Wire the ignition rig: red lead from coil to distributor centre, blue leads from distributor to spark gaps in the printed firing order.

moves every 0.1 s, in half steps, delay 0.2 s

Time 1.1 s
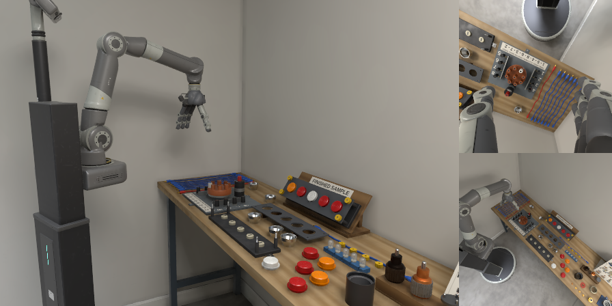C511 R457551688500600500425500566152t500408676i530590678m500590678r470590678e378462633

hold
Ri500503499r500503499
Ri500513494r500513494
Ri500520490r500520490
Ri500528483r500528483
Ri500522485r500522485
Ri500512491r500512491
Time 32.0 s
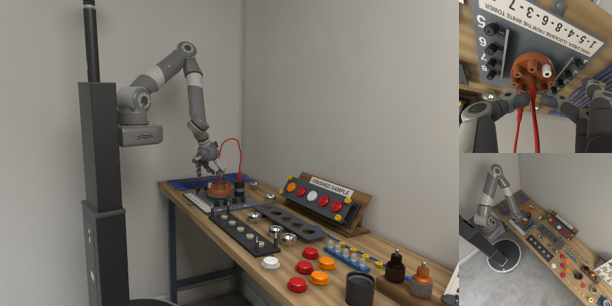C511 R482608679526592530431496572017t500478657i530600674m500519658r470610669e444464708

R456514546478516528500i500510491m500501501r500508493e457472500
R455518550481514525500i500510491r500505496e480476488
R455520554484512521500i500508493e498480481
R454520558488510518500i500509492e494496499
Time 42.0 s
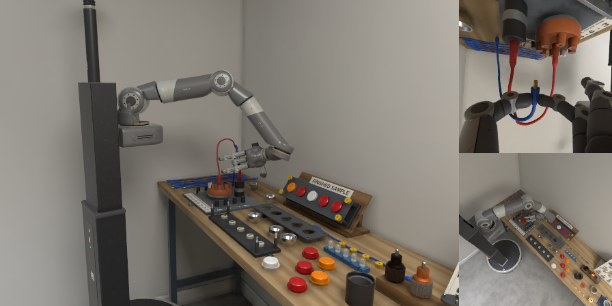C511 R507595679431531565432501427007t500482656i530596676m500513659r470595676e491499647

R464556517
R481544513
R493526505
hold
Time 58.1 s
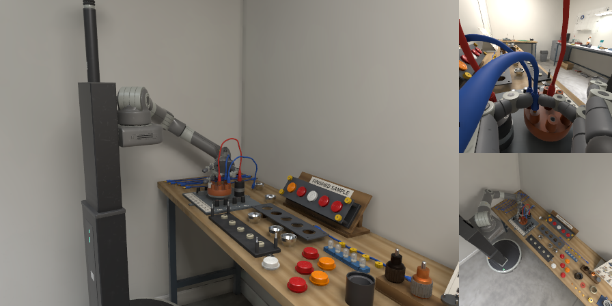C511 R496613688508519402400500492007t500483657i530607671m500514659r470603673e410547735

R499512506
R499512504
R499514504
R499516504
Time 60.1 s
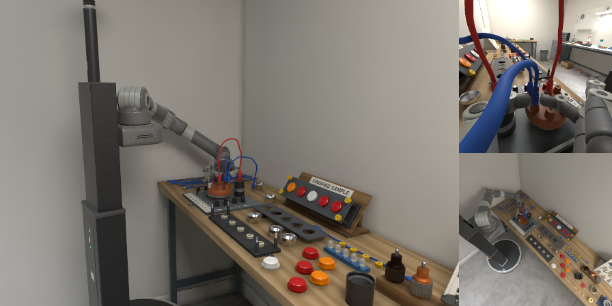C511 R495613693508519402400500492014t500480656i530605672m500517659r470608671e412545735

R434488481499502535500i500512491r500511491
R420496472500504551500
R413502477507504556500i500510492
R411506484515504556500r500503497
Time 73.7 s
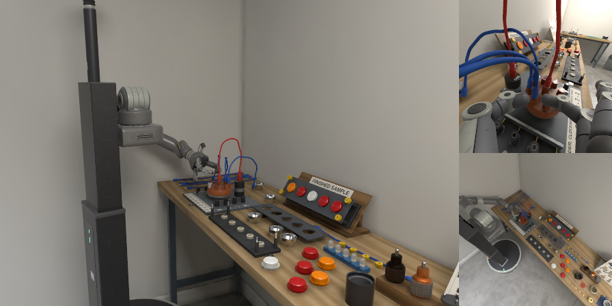C511 R481612698571533437436490423020t500477657i530618663m500521660r470620662e349542725

R468490547481456533500r500504496e460432486
R459490561481456535500e464428485
R453486572481456535500e472418486
R451486580481456535500r500503497
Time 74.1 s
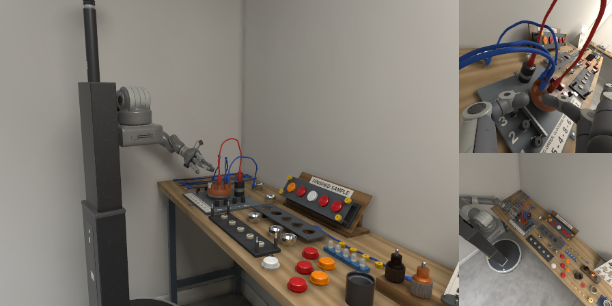C511 R475610707579544457471466411020t500477658i530624657m500521660r470621660e338531721

R451486582481456535500i500500499e499400496
R451488580483458535500e507402495
R452488578483458535500i500501499r500503497e519404498
R450490576483456535500i500503497e529402498
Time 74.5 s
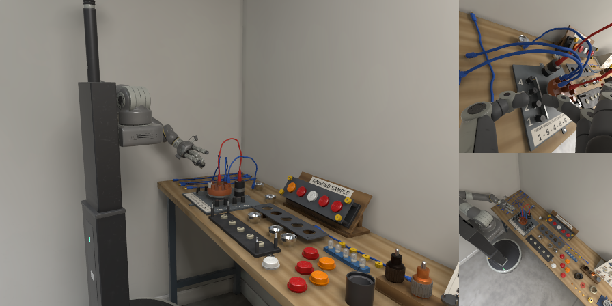C511 R464607725576561476513450414020t500477658i530623659m500521660r470620661e334511719

R451494572483454535500i500503497r500503497e543402500
R458502567483454535500i500505496r500503497e560408508
R469508561483454535500i500503497r500503497e578418516
R489516557483454533500r500507494e599430524
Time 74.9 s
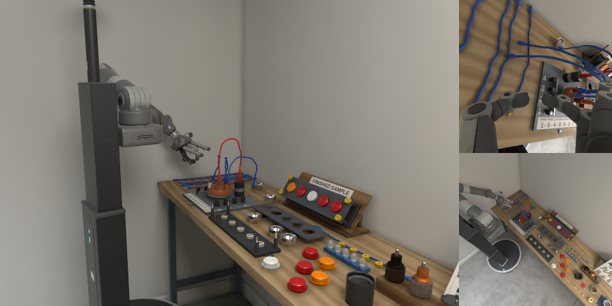C511 R453606742563577490553448433020t500477658i530620661m500521660r470619662e340489718

R511520555483454533500i500504496e618444532
R535522552483456533500i500503497r500508493e631464536
R550524547486458532500r500503497e632484534
R560526545486456532500e628504534
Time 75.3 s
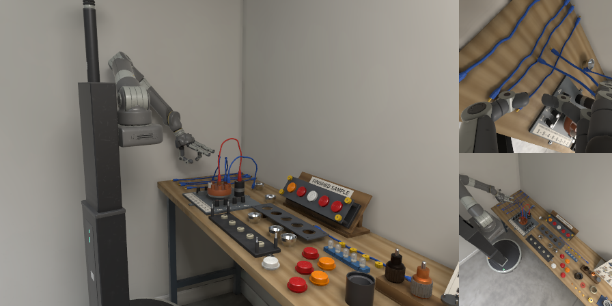C511 R450609754546589497581456460020t500477658i530620661m500521660r470622660e360475723

R565528543483456533500i500503497e633518531
R564532539483456533500e636526523
R561534533483454533500i500503497e631538516
R551538518486460530500i500503497
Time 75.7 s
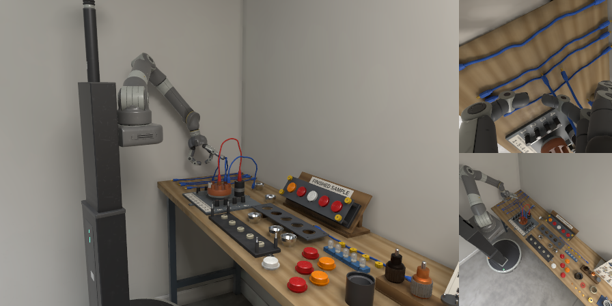C511 R464616766522597496598478499021t500477658i530619662m500521660r470625657e388476731

R542544504489468522500i500503497
R528544491493480513500
R516540483
R505526485
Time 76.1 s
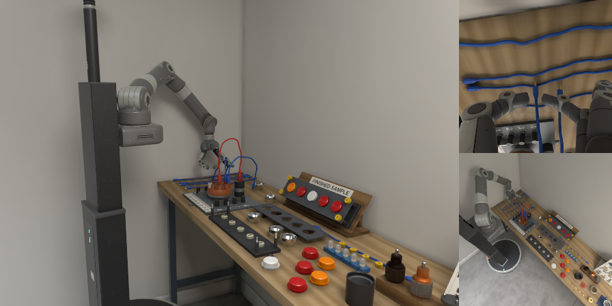C511 R474625769505599489596498528021t500477658i530616664m500521660r470625657e412486734

Ri500506495
R500502500500500500500
R500500500
Ri500505496
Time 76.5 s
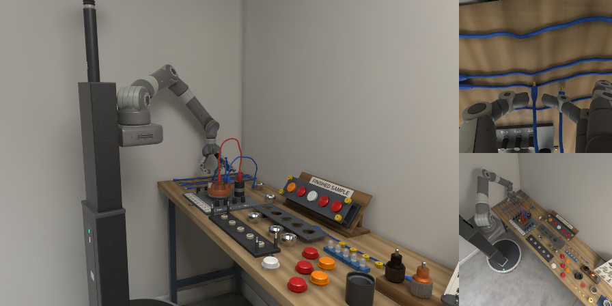C511 R475629767504599489596500530021t500477658i530617664m500521660r470625657e416490734

Ri500505496
Ri500505496
Ri500504496
hold
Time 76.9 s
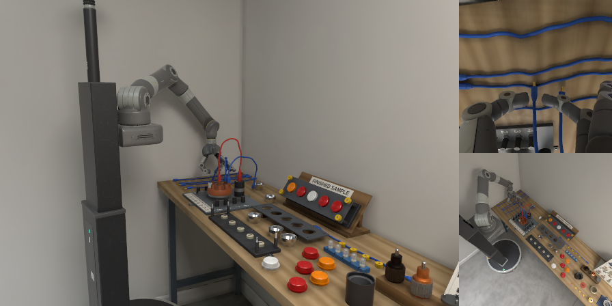C511 R475629767504599489596500530021t500477658i530622660m500521660r470625657e416490734

R502510492509498504500i500503497
R505524483521496508500
R509530477525496509500i500503497
R507526477523496509500i500504496e590474457
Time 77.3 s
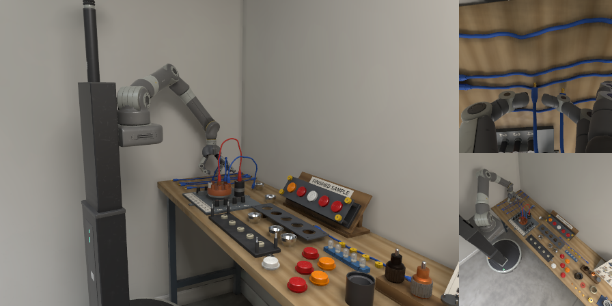C511 R475631766502600494595500531021t500477658i530622660m500521660r470625657e418489733

R504522482521496508500e605474443
R504520489515498505500e580490457
R504520491e541504480
R501516496e522508490
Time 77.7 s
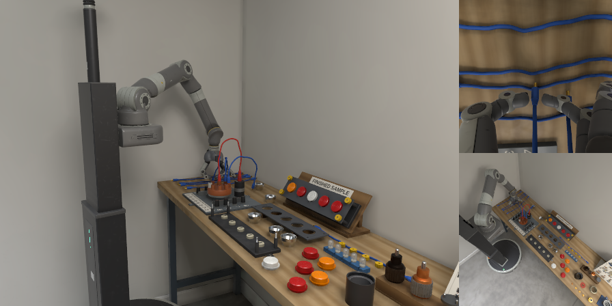C511 R476637762496599510594500534021t500477658i530621660m500521660r470625657e436484725

R500510498t500503500i500503497m500497500e515508495
R500506498t500505500m500495500e507504497
Rm500495500e502502500
Rt500504500i500504496m500495500
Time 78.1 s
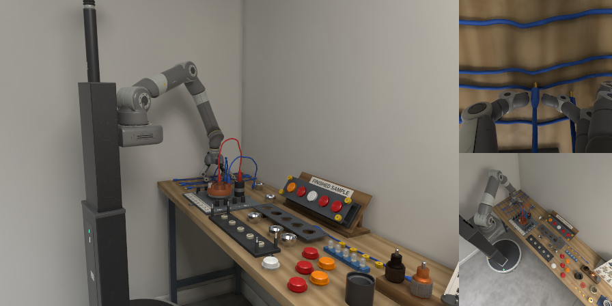C511 R477640761496599511594500534018t500478658i530621660m500520660r470625657e443485722

R500500502t500503500m500498500
Rt500504498i500503497m500490495r500497503
Rt500510493i500499500m500481488r500493506
R500498500t500515490i500496503m500473481r500493506
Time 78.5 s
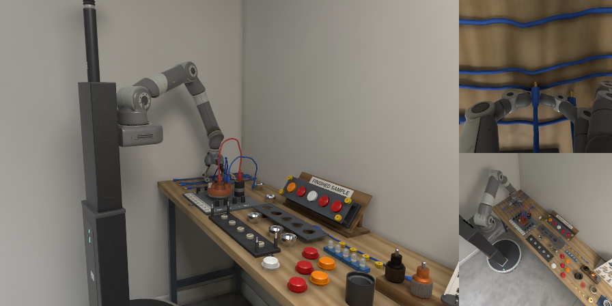C511 R477640761496599511594500534011t500482658i530620661m500516661r470625657e443485722

R500482500t500515490i500494504r500492506
R500464500t500516491i500496503m500474484r500492506
R498442498t500511495i500497502m500484492r500492506
R493426496t500513494m500481489r500492505
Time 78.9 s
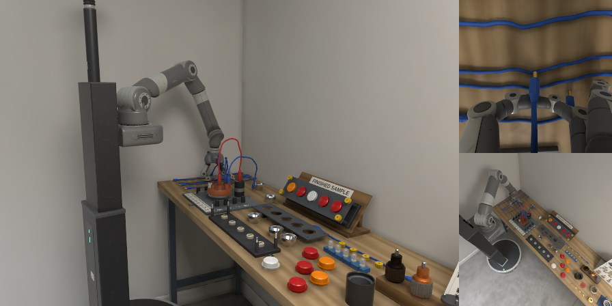C511 R477637762496599512594500534000t500487653i530610669m500505654r470616664e442484721

R483408493500502500500t500501504i500517487m500501506r500512490
R473400482498502500500t500502504m500500505
R465410462487502493500t500503502m500499503
R460430445476502487500t500505500m500496501
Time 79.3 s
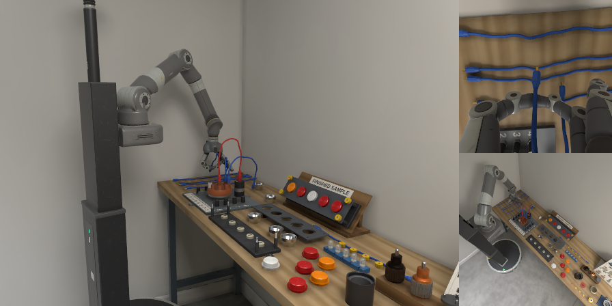C511 R474620760496599512595500533000t500487657i530613667m500506658r470616664e437471717

R465460442467498481500t500506499e392478521
R476486444460494478500t500506499m500495499e392514540
R489500445454492476500t500506499
R495502444450486476500t500507494i500501499m500486491r500498502
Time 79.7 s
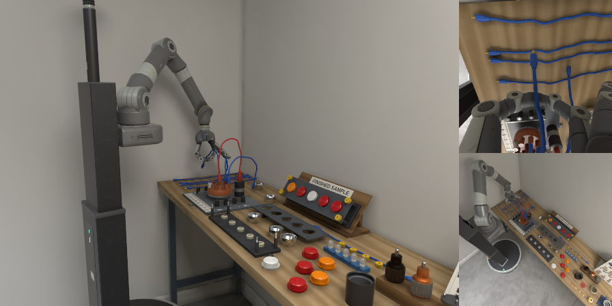C511 R467607748507600494594495533000t500489660i530622659m500508663r470624657e417458717

R501504445448480473500t500515489i500498502m500475481r500495505e389578553
R511506447449474471500t500521483i500494505m500466471r500493506e377602553
R517506456456474475500t500520485i500491507r500492506e384606542
R511502478476484487500i500491506m500467473r500492506e433566521
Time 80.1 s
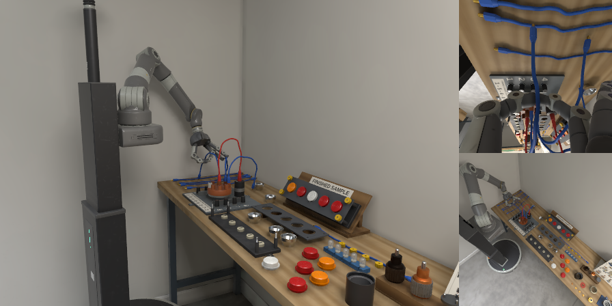C511 R467607735527588462588493546000t500491658i530621661m500507662r470622659e395469727

Ri500494504r500492506e476524506
R503500496498500498500i500498501r500492505
R502500498498500498500r500492505
Ri500503498r500492505
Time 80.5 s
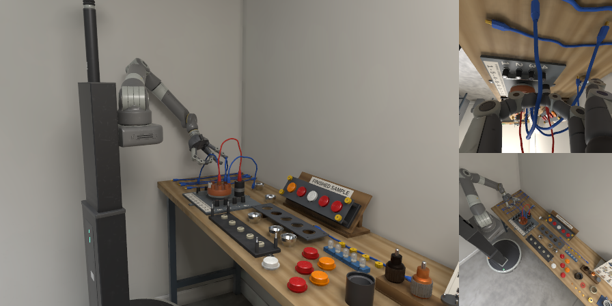C511 R469607731538579453583493556000t500491658i530606672m500507661r470612667e379482732

R500500500r500492505
R500500498r500492504
hold
Rr500496502
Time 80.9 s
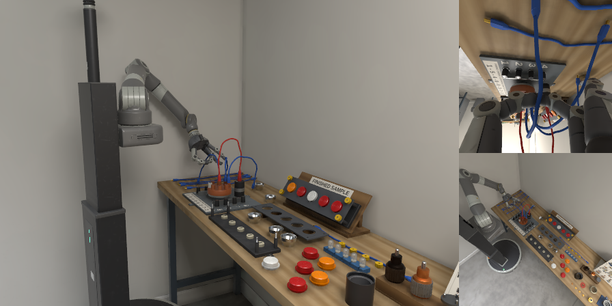C511 R469607730539579452583493556000t500491658i530604673m500507661r470602673e379483732

Rr500496502
hold
hold
Rr500499500
hold
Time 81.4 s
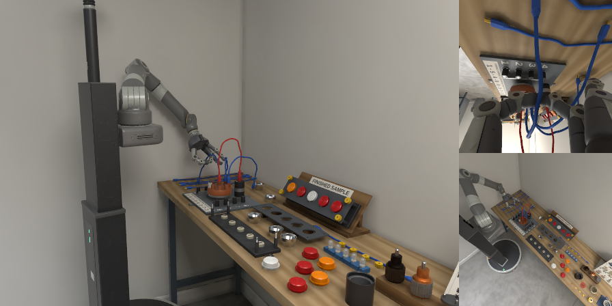C511 R469607730539579452583493556000t500491658i530605673m500507661r470595676e379483732

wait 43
Rt500518487i500505497m500468475r500501500
Rt500509492m500480485r500511495
Rt500494499i500513491m500501495r500520489
Rt500486502i500516487m500513499r500521487
Rt500487502m500514500r500516489
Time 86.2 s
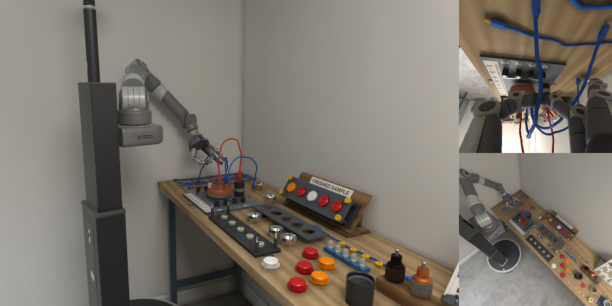C511 R469607730539579452583493556000t500491658i530608670m500507661r470597675e379483732

Rt500491501i500509493r500512490
Rr500508493
Rt500498499
hold
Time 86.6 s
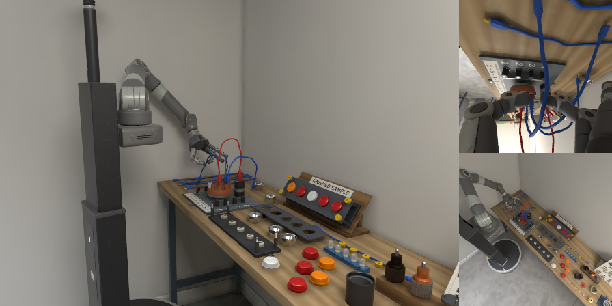C511 R469607730539579452583493556017t500479659i530623658m500519660r470620661e379483732

hold
R500498500
R497490504
R495482507e487496495
R492476511e483492493
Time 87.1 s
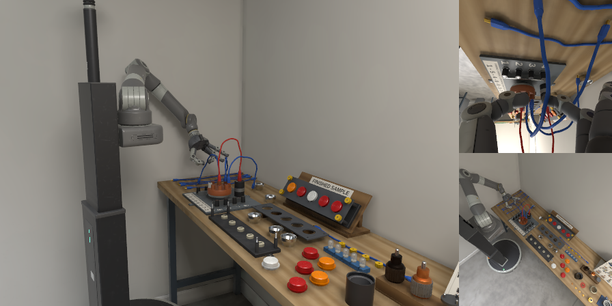C511 R469607731539579452583493556020t500477658i530624658m500521660r470624657e379483732

R487474512502500502500e490482490
R489476512507498507500
R484488517514492513500
R472508529517484518500
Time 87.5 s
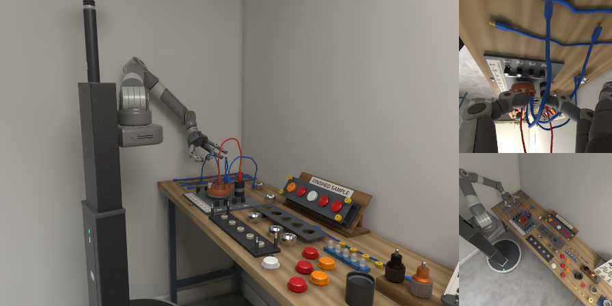C511 R467602733539579453583493556020t500477658i530624658m500521660r470624657e376480731

R461528543520478520500
R458546557524480525500
R460558567525488527500
R466562571525502527500
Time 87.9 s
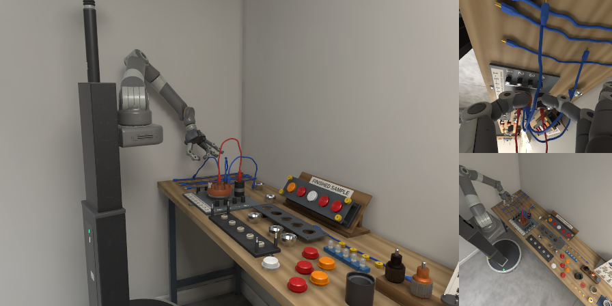C511 R462603738534587464578495563020t500477658i530624658m500521660r470624657e380471727

R469564563525514527500
R485566536520516520500
R500564508514512513500
R508552491
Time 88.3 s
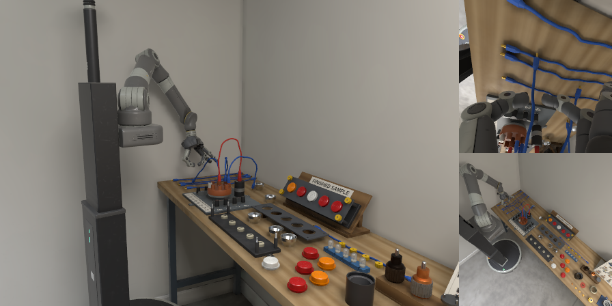C511 R452617755514598484577499564020t500477658i530624658m500521660r470624657e396471728

R509534487
R504516493
hold
hold
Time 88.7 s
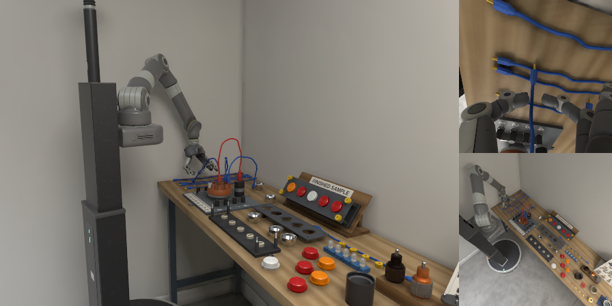C511 R453629755508599489580500560020t500477658i530624658m500521660r470624657e405476730

hold
hold
R495498505505502503500
R487498512511504508500
R484508517514504511500
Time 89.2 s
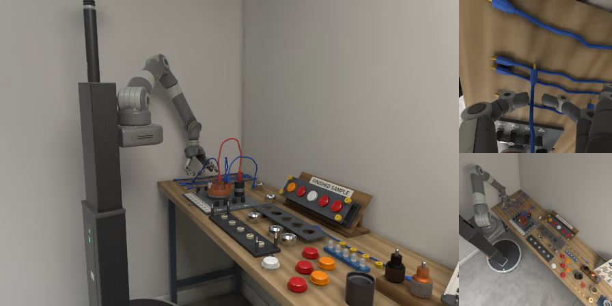C511 R453629755508599490580500560020t500477658i530624658m500521660r470624657e406476730

R482518519516504511500
R485522515514504511500
R490520510511504508500
R497510505
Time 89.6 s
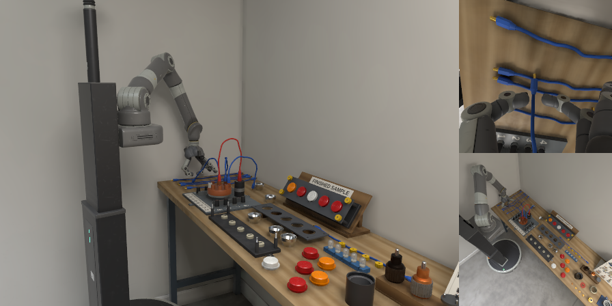C511 R450630758502600498581500558020t500477658i530624658m500521660r470624657e414474728

R498502502
hold
hold
hold
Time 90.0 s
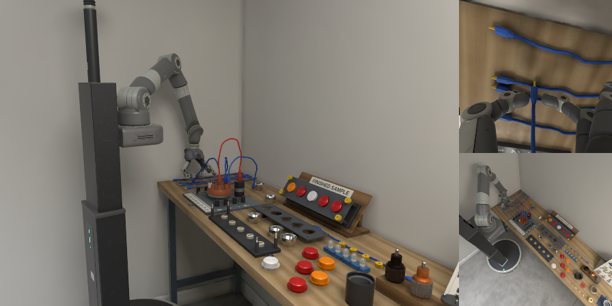C511 R448634760497600504583500556020t500477658i530624658m500521660r470624657e422475726

R503510495502498500500
R504520491
R506524491
R505522495
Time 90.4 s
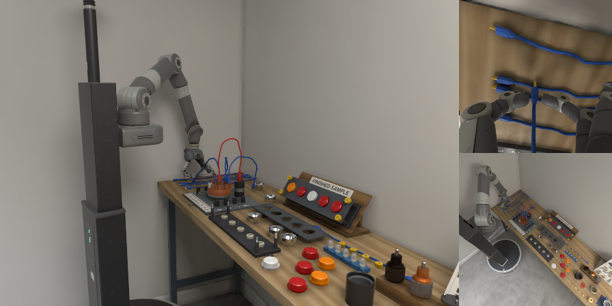C511 R448635760497600504582500557020t500477658i530624658m500521660r470624657e424475726

R503516495
R501508496t500505500m500495500
R500504498t500506500
R500502502m500495500
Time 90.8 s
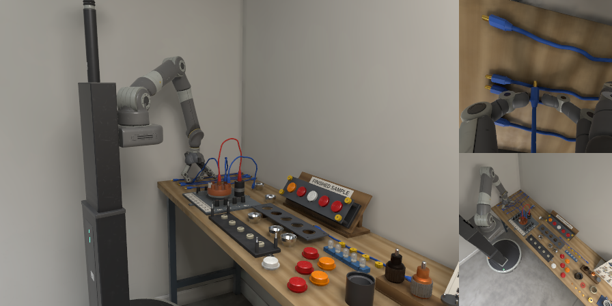C511 R449639758497600504582500557020t500477658i530624658m500521660r470624657e428478726

Rt500504500m500495500
Rt500502498m500493496r500499501
Rt500509494i500497502m500482489r500494505
Rt500516489i500493505m500473480r500493506
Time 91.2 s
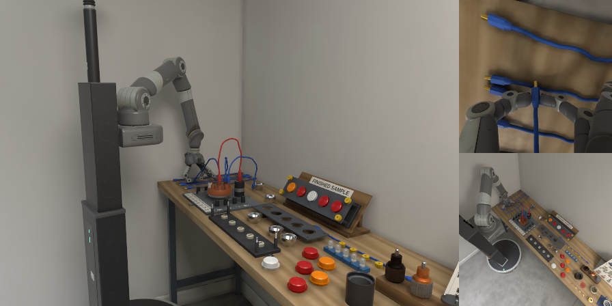C511 R449640758497600504582500557012t500482658i530624658m500517661r470624657e428479726

Rt500517488i500491507m500472480r500492506
Rt500518489i500493505m500471481r500492506
Ri500497502r500492506
R500488500i500499500r500492505
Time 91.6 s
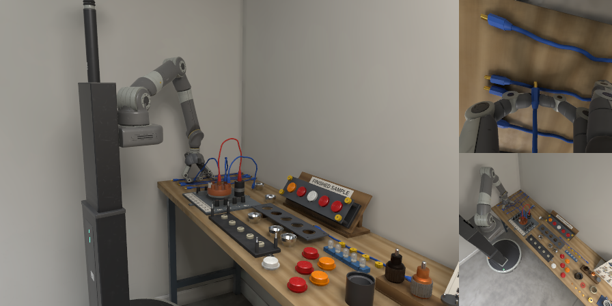C511 R449640758497600505582500557008t500483656i530613666m500514658r470618662e428479726

R500470500i500501499r500492505
R497448495495500495500r500492505
R496428491486498489500r500492505
R491420484479498482500i500505497r500492505e391454503
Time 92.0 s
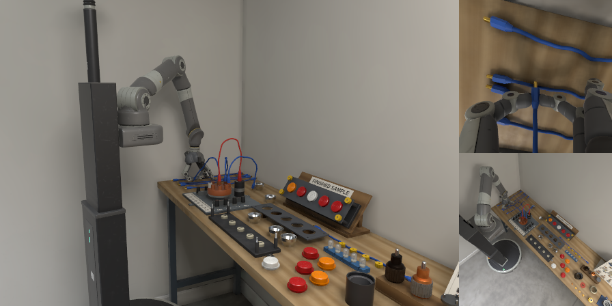C511 R449638758497600505582500557008t500483656i530605672m500514659r470609669e427476725

R489424473476496479500r500493503e382462501
R493426462474496476500e378474498
R503430445467496471500
R514436429460494467500r500498501
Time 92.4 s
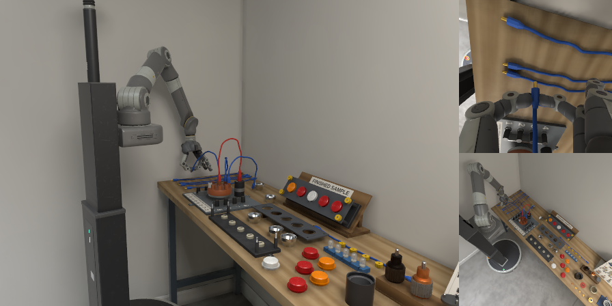C511 R447621754509599492581498559008t500483656i530606672m500514659r470599675e406466725

R542466423458494465500e394550520
R573498423458494465500e423588538
R590518428460496467500e454610546
R597526434461496470500e475622546
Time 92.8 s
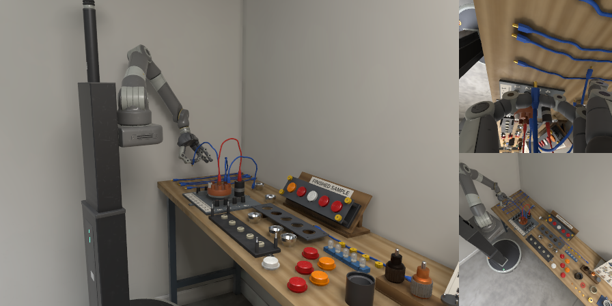C511 R452608739531589468578495562008t500483656i530608670m500514659r470595676e382468726

R599522442461496470500
R602514451461496470500
R589522461470496476500e497634524
R570542465480496486500e497630514
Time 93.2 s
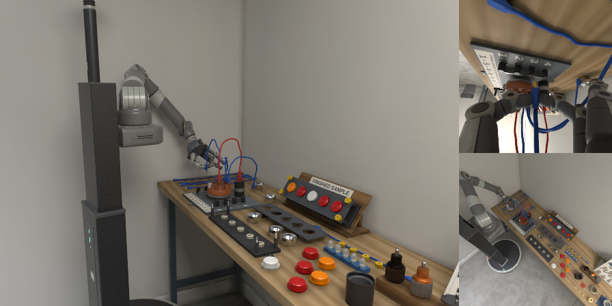C511 R473612724550567445576497565008t500483656i530608670m500514659r470595676e376493735

R546548473489496492500
R526544481e496574499
R513528488e487550495
R503510495
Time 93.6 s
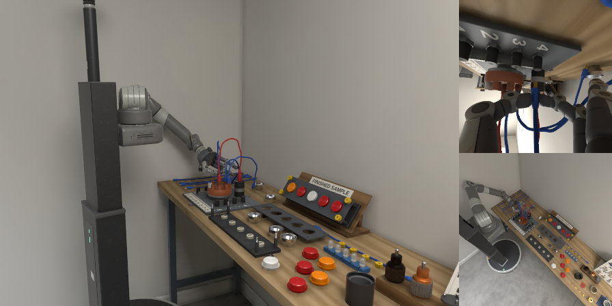C511 R489619717558551436574499567008t500483656i530608670m500514659r470595676e378518739

hold
hold
hold
hold
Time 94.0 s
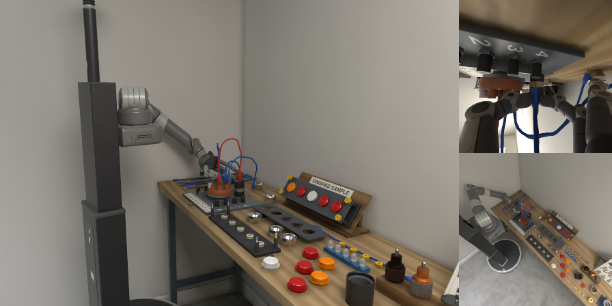C511 R490623715559551437574499568008t500483656i530608670m500514659r470595676e376525738

R505504497
R509510496e500516498
R507510497e495522497
R500508500e493518496
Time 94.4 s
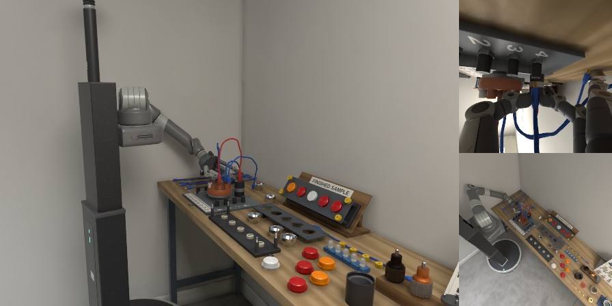C511 R490623715559551437574499568008t500483656i530608670m500514659r470595676e376525738

R496506501e491516496
R497504505e491514496
R497504505e491512496
R497502505e491510496
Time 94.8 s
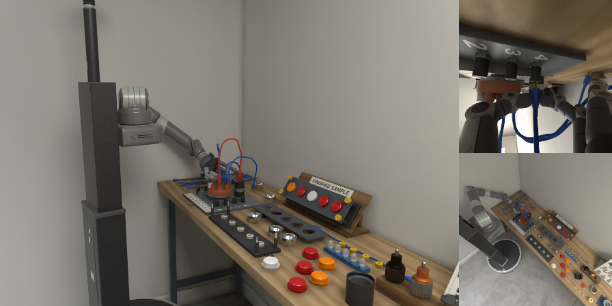C511 R491625715559551437574499568008t500483656i530608670m500514659r470595676e375530738

R500504500
R505506493
R508506489
R509508487
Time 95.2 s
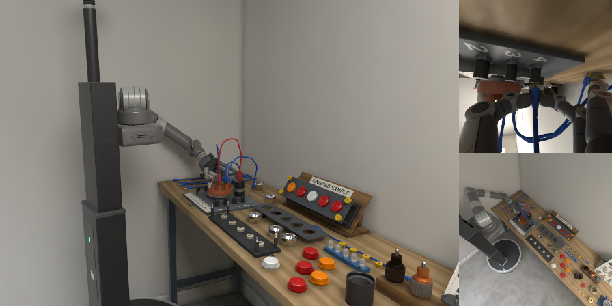C511 R491626715559550437574499568008t500483657i530608670m500514659r470595676e373532737

R508510489
R508512489
R506516491
R503518495
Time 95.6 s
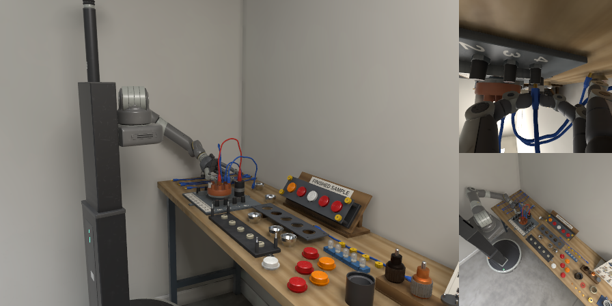C511 R492626714559551437573498568007t500483656i530608670m500514658r470595676e374533737

R501524494
R503530495
R503528496
R500514500500500500500
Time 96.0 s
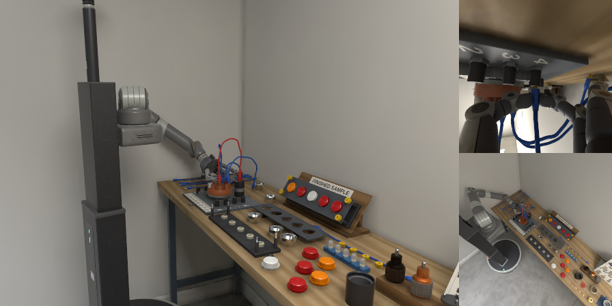C511 R492628714559551437573498568007t500483655i530608670m500514658r470595676e375533737

hold
hold
hold
R500506500t500516493i500501499m500473484r500503499
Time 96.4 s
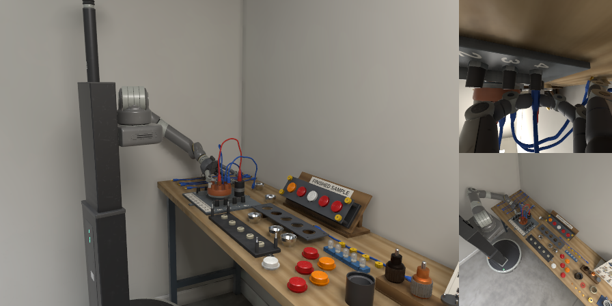C511 R492629713559551437573498568007t500483655i530608670m500514658r470595676e375535737

R500500500t500508497i500505496m500485492r500514493
R500500500t500499501i500509493m500499499r500524485
R498498502t500496502i500519485m500505501r500521486
R495492505t500496502m500505501r500515489
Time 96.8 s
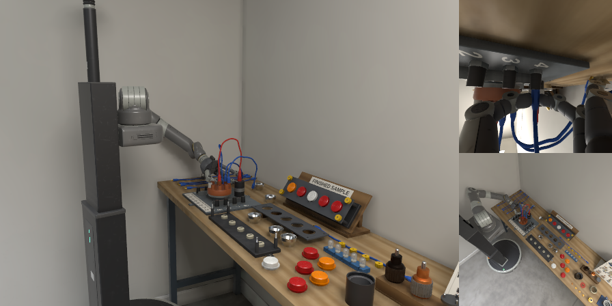C511 R492629714559551438573498568008t500483656i530607671m500514659r470603673e375534737

R489486512t500496502i500512490m500504500r500509492
R482480517m500502500
R477474522502502500500t500497500m500502500r500503497
R479468524513504505500t500498500
